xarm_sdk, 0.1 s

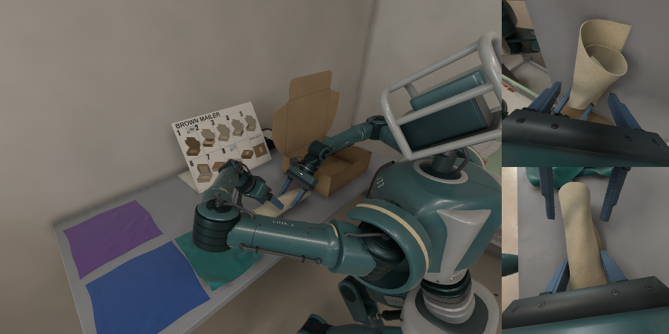R 419 43 38, 13 58 -80, 99 -1 16, 54. L 428 126 56, -26 -59 -77, 95 -1 -32, 86. Base. Camera -53 629 624, 65 -56 -52, -66 -75 -2
right.set_servo_cartesian([418.7, 42.7, 38.1, 169.0, -35.2, 96.1])
right.set_gripper_position(414)
left.set_servo_cartesian([427.7, 125.7, 56.4, -157.4, 33.9, 102.7])
left.set_gripper_position(661)
base.move(0.0, 0.0, 0.0)

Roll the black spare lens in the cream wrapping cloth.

right.set_servo_cartesian([420.1, 42.7, 38.3, 178.9, -35.5, 90.3])
right.set_gripper_position(386)
left.set_servo_cartesian([425.2, 127.2, 59.7, -165.8, 35.4, 97.9])
base.move(-0.1, 0.0, 0.0)
